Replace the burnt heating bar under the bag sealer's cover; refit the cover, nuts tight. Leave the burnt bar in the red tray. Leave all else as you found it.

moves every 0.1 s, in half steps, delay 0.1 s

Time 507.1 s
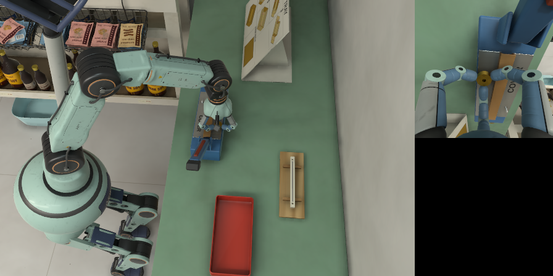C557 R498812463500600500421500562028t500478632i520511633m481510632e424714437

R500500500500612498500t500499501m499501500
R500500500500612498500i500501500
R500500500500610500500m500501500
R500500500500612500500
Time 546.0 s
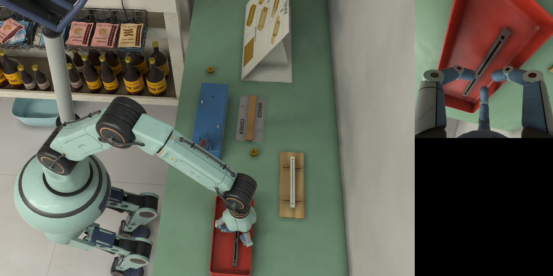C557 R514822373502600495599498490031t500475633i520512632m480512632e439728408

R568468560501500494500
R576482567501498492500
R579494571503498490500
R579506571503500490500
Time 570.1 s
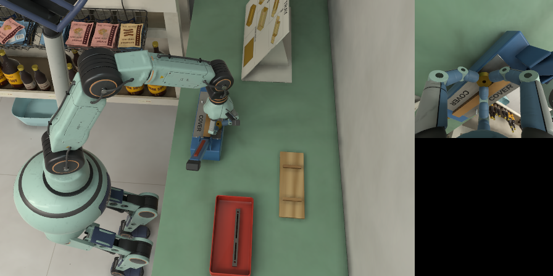C557 R498812463498600499401498488021t500482632i516509632m484509632e425715437

hold
R500502502498516500500
R500502502498538500500
R500502500500568498500
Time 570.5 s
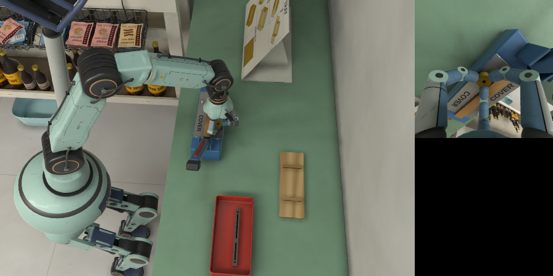C557 R498813463498600499400498497021t500481632i517508632m485509632e424715437

R500502500501596496500
R500502500501608496500
R502502500500610498500
R502502500500608498500
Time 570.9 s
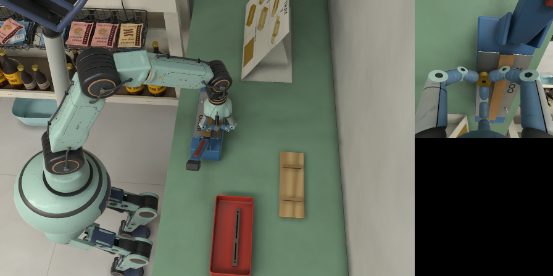C557 R498813463500600500422500562021t500481632i517508631m485509631e424714437

R502502500500608498500
R502502500500610500500
R502502500500610500500i490497495m507495495
R502502500500610498500
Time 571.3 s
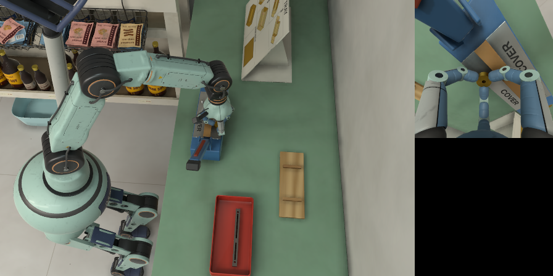C557 R498813463500600500491500600021t500481632i517508631m485509631e424714437

R500502500500610498500
R502502500500608500500
R502500500500610500500
R502500500500610500500
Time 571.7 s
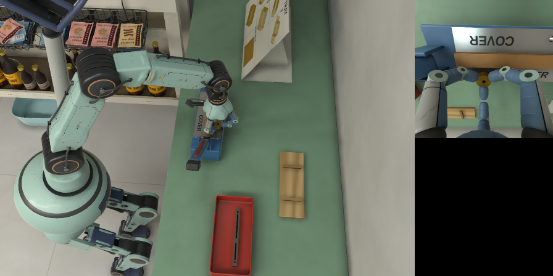C557 R498813463500600500567500574021t500481632i517508631m484509631e424714437

R502502500500608498500
R500500500498610498500
R500500500500610500500
R502502500500608500500
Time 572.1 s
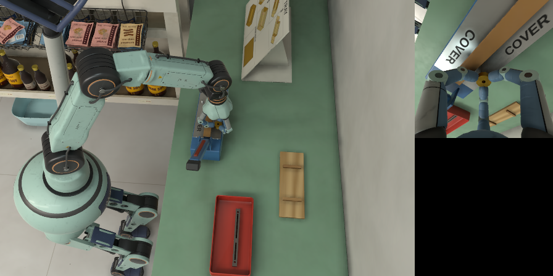C557 R498813463500600500600500501021t500481632i516508631m484509632e424714437

R500500500500610498500
R500500500500610498500
R500500500500610500500
R500500500500610500500
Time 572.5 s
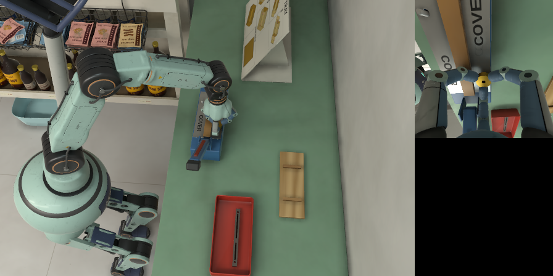C557 R498813463500600500569500428021t500481632i516508631m484509632e424714437

R500500500500608498500
R500500500500608498500
R500500502500608500500
R500500502500608500500
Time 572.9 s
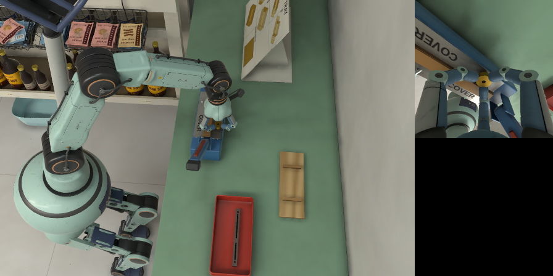C557 R498813463500600500494500400021t500481632i516508631m484509632e424714437

R500500500498608500500
R500500500498608500500
R500500502500602498500
R500500502500566498500
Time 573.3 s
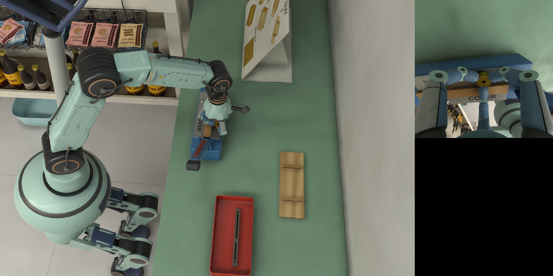C557 R498813463500600500424500435021t500481632i516508632m484509632e424714437

hold
hold
hold
R502500500500490500500t500502499i495498498m504497498
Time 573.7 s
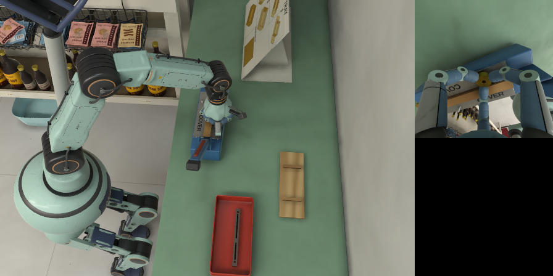C557 R498813463500600500413500451021t500481632i516509632m484509632e424714437

R502500500500476500500t500501500i499500500m501500500
R500500502500440502500t500498500i502501500m498501500
R500500502500406502500t500496500i503501500m498502500
R500502500500392500500
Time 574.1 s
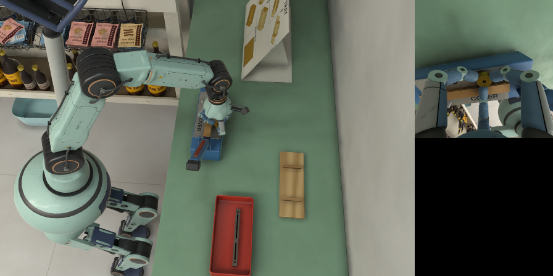C557 R498813463500600500433500426024t500480632i517510632m482509632e424714437

R500500500500390500500t500498500
R500500500500388502500
R500500500500388502500i501500500m499500500
R500500498500390502500i501501500m499501500
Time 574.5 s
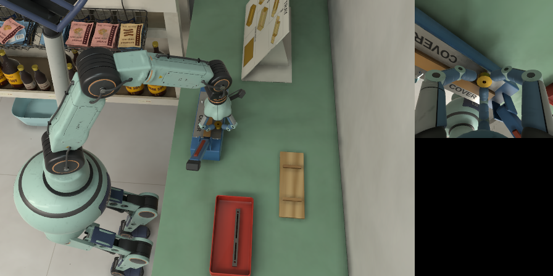C557 R498813463500600500510500401028t500477632i519510632m481511632e424714437

R500500498502390502500
R500500500502386502500
R500500500500386500500
R500500500500390500500
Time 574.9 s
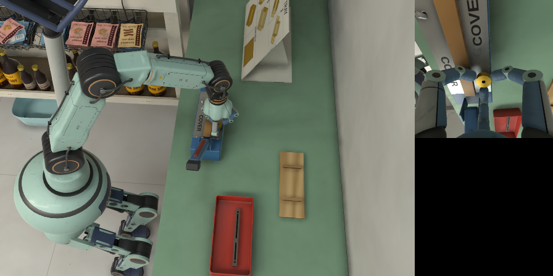C557 R498813463500600500580500440030t500477632i520511632m480512632e424714437

R500500500500388502500
R500500500500388502500
R500500500500388502500
R500498500500388500500
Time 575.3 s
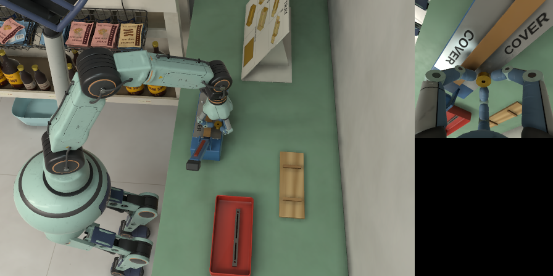C557 R498813463500600500598500520030t500477632i520511632m480512632e424714437

R500500500500390500500
R500500500500390502500
R500500500500388502500
R500500500500388502500
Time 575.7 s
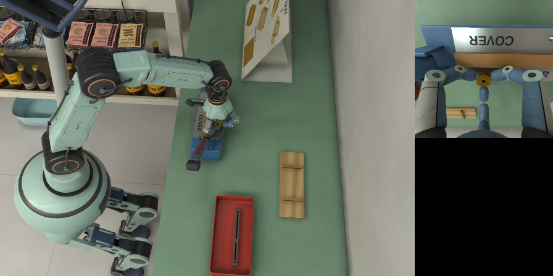C557 R498813463500600500551500586030t500477632i520511632m480512632e424714437

R500500500500388502500
R500500502500390500500
R500500500500388500500
R500498500500388502500
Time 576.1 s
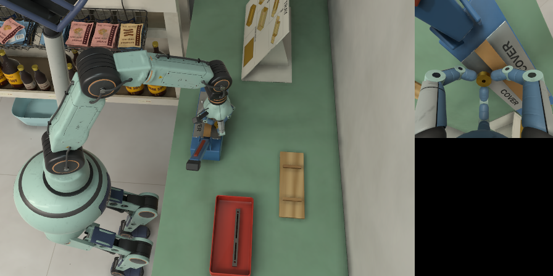C557 R498813463500600500471500596030t500477632i520511632m480512632e424714437

R500500500500388502500
R500500500500388500500
R500500500500388500500
R500500500500388502500
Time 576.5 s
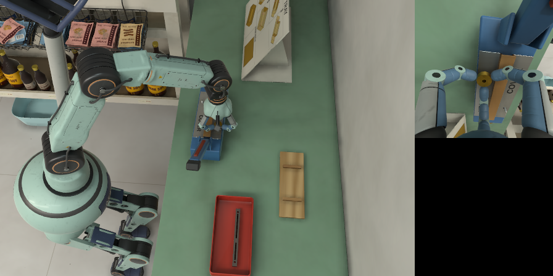C557 R498813463500600500414500551030t500477632i520511632m480512632e424714437

R500500500500394502500
R500500500500434500500
hold
hold
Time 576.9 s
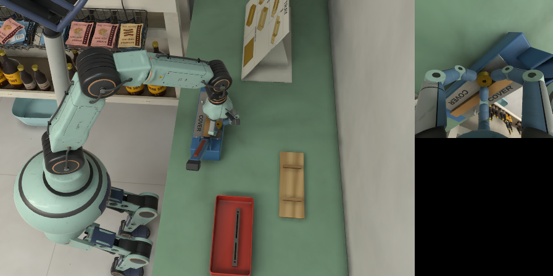C557 R498812463500600500401500483030t500477632i520511632m480512632e424714437

hold
Rt500505500i496498500m504498500
R502500500500504500500
R502500500500510500500m504498500
R500500500500522500500t500503500i501500500m499500500
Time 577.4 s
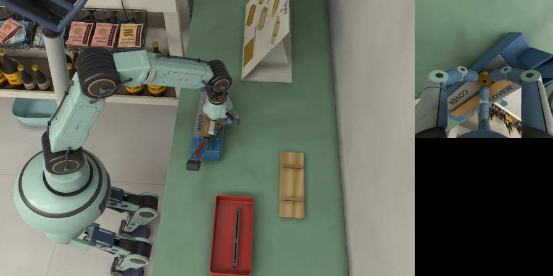C557 R498812463500600500401500485024t500481632i518510633m483511633e424714437

R500500500500556500500t500499500i498499499m502498499
R500500500500592500500t500502499i494497497m505496497
R500500500500608500500t500504497i490495495m509495495
R500500500500610498500t500506496i490496494m508495495
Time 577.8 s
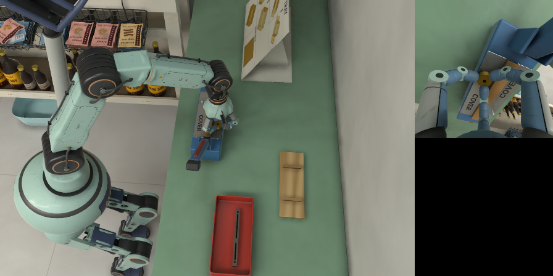C557 R498812463500600500406500534022t500481632i517509632m484509632e424714437

R500500500500612498500
R500500500500612498500
R500500502500612500500t500505497
R500500502500612500500
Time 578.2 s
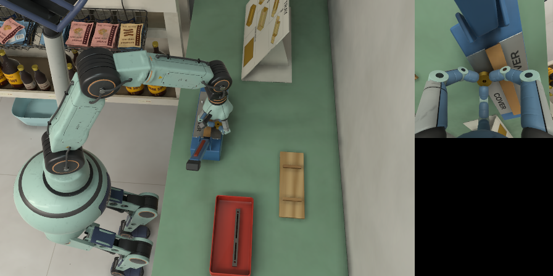C557 R498812463500600500462500593021t500482632i517509632m484509632e424714437

R500500502500612500500
R502500502500614498500
R502500502500612498500
R502500502500610500500
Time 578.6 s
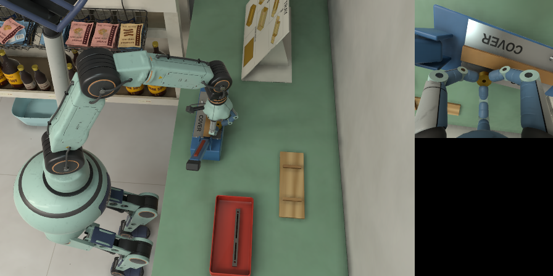C557 R498813463500600500535500594021t500481632i517509632m484508632e424714437

R502500502500612500500
R502500502500612500500
R502500502500612498500
R502500500498612498500
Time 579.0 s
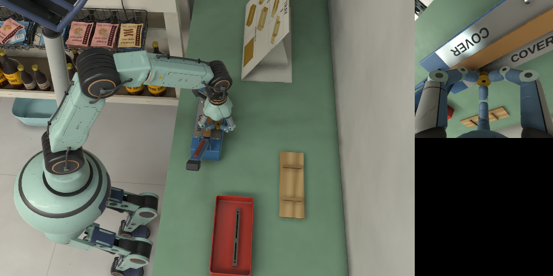C557 R498813463500600500596500528021t500481632i517508632m484508632e424714437

R502500500500612500500
R502500502500610500500
R502500500500612498500
R502500500500612498500
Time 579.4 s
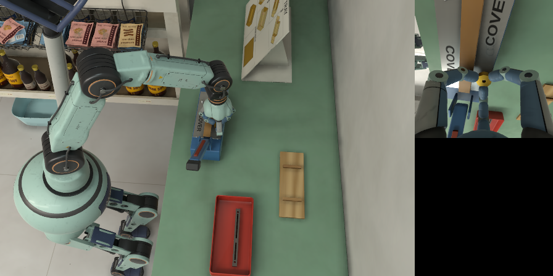C557 R498813463500600500585500448021t500481632i516508632m484508632e424714437

R502500500500612498500
R502500500500610500500
R502500500500612500500
R502500500500612498500
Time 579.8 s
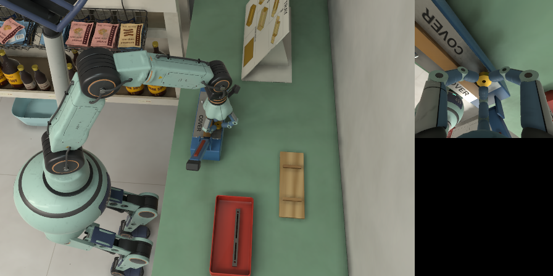C557 R498813463500600500519500402021t500481632i516509632m484509632e424714437

R502500500498614498500i492497496
R502500500498614500500
R502500500500612500500
R500500500500602498500
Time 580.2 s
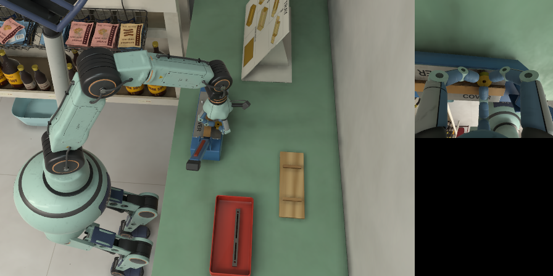C557 R498813463500600500439499421021t500482631i516509632m484509632e424714437

R500500500500564498500
R500502500500524500500
hold
hold
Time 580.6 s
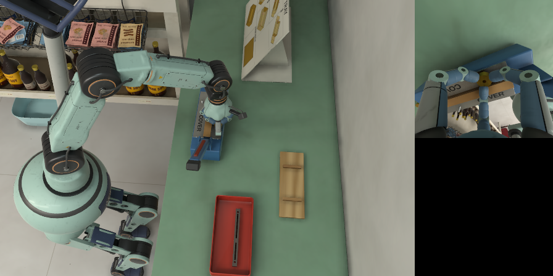C557 R498813463500600500413500451021t500482631i516509632m484509632e424714437

R500500500500490500500t500504498i494498497m506497497
R500500500500476500500t500501499i498499499m502499499
R500500500500442500500t500499500i501500500m499501500
R500500500500406500500t500497500i503501500m498502500
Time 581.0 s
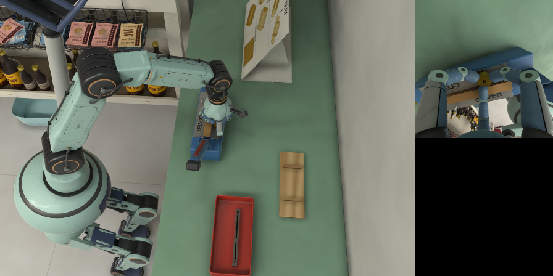C557 R498813463500600500421500439022t500481631i516510632m483509632e424714437

R500500500500392502500t500497500i503501500m498502500
R500500500500390502500
R502500500500388500500
R500500500502386500500t500499500m499501500
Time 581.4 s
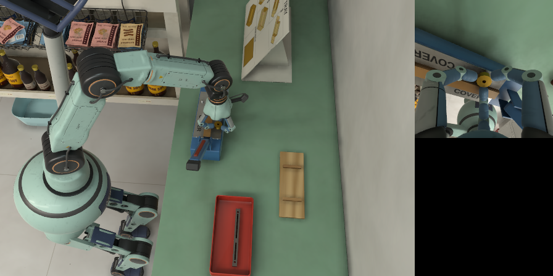C557 R498813463500600500489500401028t500478632i519511632m481511632e424714437

R500500500500390502500
R500500498500388502500
R500500500500390502500t500499501i501501500
R500500500500388502500
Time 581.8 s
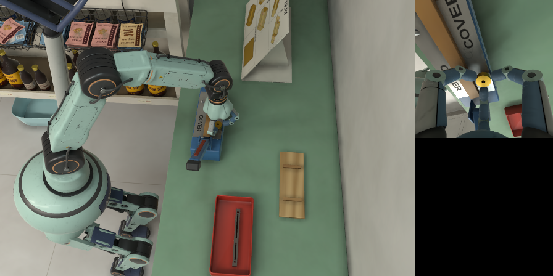C557 R498813463500600500566500425029t500478632i520511632m480511632e424714437

R500500500500388502500
R500500500502388500500
R500500500502388500500
R500500500500390502500
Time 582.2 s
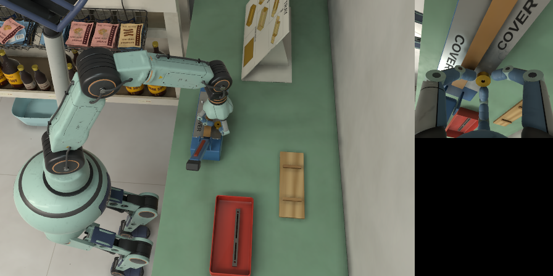C557 R498813463500600500600500500030t500477632i520512633m480511632e424714437

R500500500500390502500
R500500500500388502500
R500500500500388500500
R500500500500390500500
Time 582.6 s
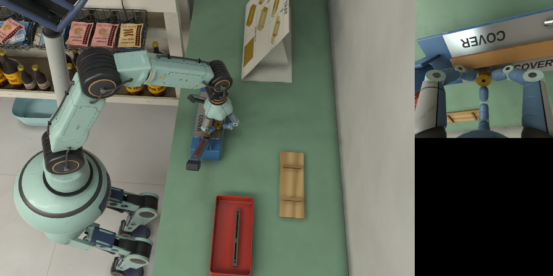C557 R498813463500600500568500574030t500477632i521512633m480511632e424714437

R500500500500390500500
R500500500500388502500
R500500500500388502500
R500500500500388500500
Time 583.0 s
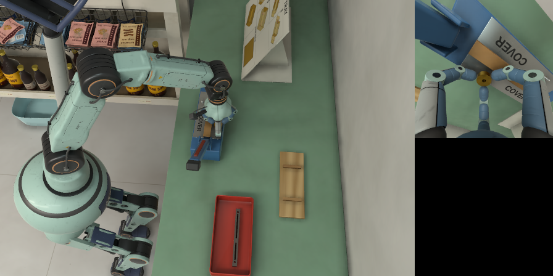C557 R498813463500600500491500600030t500477632i521512633m480511632e424714437

R500498500500388500500
R500498500500388502500
R500500500500390502500
R500500500500388500500
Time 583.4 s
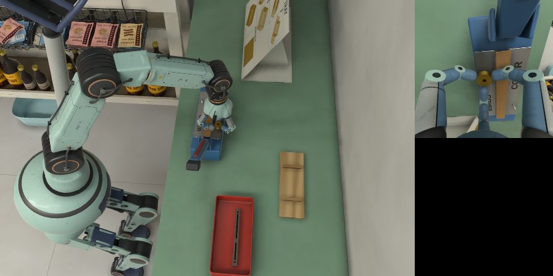C557 R498812463500600500426500568030t500477632i521512633m480511632e424714437

R500500500500390500500
R500500500500396500500
R500500500500436500500
R500500500500476500500
